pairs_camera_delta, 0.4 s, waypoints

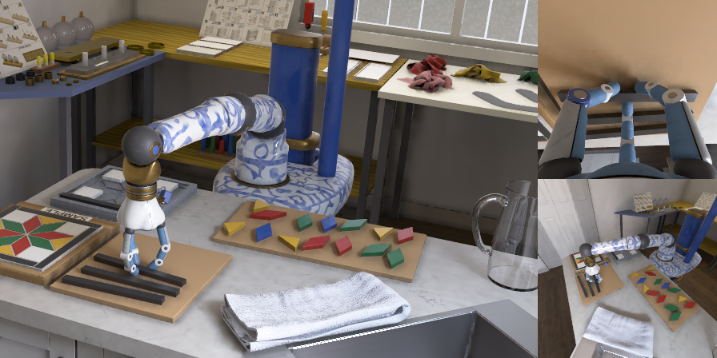R -256 170 1613, -7 93 36, 58 33 -74, 26, tips 0 -21 147, 18 11 147, -18 10 147. Base. Camera 789, 7 -93 -36

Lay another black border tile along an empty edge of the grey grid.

position x=+0 y=+0 z=+0 grip=-18 thumb thumb_x=+0 thumb_y=+7 thumb_z=-2 index index_x=-8 index_y=-5 index_z=-4 middle middle_x=+8 middle_y=-5 middle_z=-3 | base forward=+0 left=+0 turn_left=+0.0
